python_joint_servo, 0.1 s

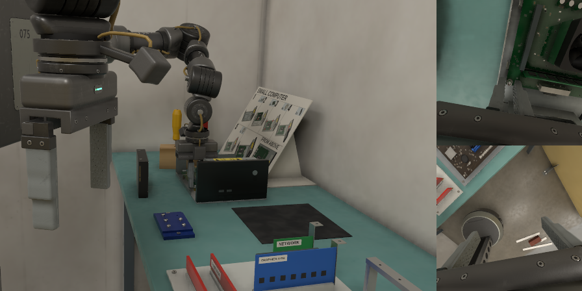R joints -24 132 17 115 -61 28 137, 425 -469 259, 0 0 -100, 0 -100 0, 110. L joints 98 51 -123 126 -65 -11 95, 396 336 28, 0 0 -100, 91 41 0, 15. Torso joints 731. Base. Camera 622 -879 411, -13 97 -21, 99 15 4
right.servo_j([-0.414, 2.296, 0.288, 2.002, -1.064, 0.492, 2.392])
right.gripper.move(0.110)
left.servo_j([1.704, 0.883, -2.139, 2.193, -1.137, -0.196, 1.660])
left.gripper.move(0.015)
torso.move(0.731)
base.move(0.000, 0.000, 0.000)

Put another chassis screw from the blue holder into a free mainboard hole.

right.servo_j([-0.413, 2.295, 0.287, 2.003, -1.064, 0.491, 2.392])
left.servo_j([1.725, 0.887, -2.133, 2.208, -1.152, -0.180, 1.674])
